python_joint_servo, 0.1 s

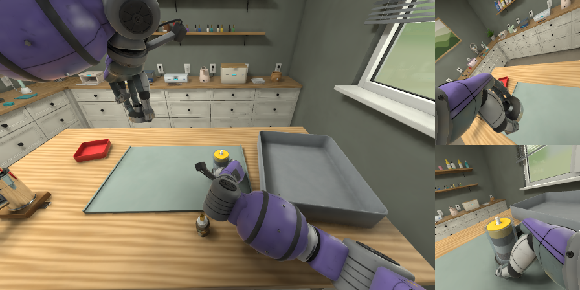R joints 69 18 -64 105 -15 -89 129, 592 -4 30, 64 39 -66, 60 -79 11, 58, tips 17 10 124, 24 78 126, 6 87 125, -10 43 56. L joints 136 38 -84 99 70 -116 99, 542 194 274, 0 0 -100, -66 -75 0, 51, tips 15 -11 124, 24 -77 126, 6 -77 125, -10 -42 56. Torso joints 417. Base. Head 1 35. Camera 179 1 435, 81 1 -58, 1 -100 0
right.servo_j([1.198, 0.311, -1.116, 1.827, -0.260, -1.547, 2.256])
right.gripper.move(0.058)
right.move_thumb(0.017, 0.010, 0.124)
right.move_index(0.024, 0.078, 0.126)
right.move_middle(0.006, 0.087, 0.125)
right.move_ring(-0.010, 0.043, 0.056)
left.servo_j([2.368, 0.660, -1.461, 1.723, 1.220, -2.016, 1.732])
left.gripper.move(0.051)
left.move_thumb(0.015, -0.011, 0.124)
left.move_index(0.024, -0.077, 0.126)
left.move_middle(0.006, -0.077, 0.125)
left.move_ring(-0.010, -0.042, 0.056)
torso.move(0.417)
base.move(0.000, 0.000, 0.000)
head.move(0.013, 0.619)

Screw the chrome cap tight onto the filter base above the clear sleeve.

right.servo_j([1.190, 0.312, -1.118, 1.826, -0.262, -1.545, 2.257])
right.gripper.move(0.042)
right.move_thumb(0.017, 0.039, 0.119)
right.move_index(0.022, 0.063, 0.123)
right.move_middle(0.006, 0.071, 0.123)
right.move_ring(-0.010, 0.042, 0.056)
left.servo_j([2.480, 0.490, -1.598, 1.565, 1.331, -1.985, 1.836])
left.gripper.move(0.036)
left.move_thumb(0.016, -0.030, 0.122)
left.move_index(0.023, -0.068, 0.124)
left.move_middle(0.006, -0.067, 0.123)
torso.move(0.418)
head.move(0.012, 0.617)
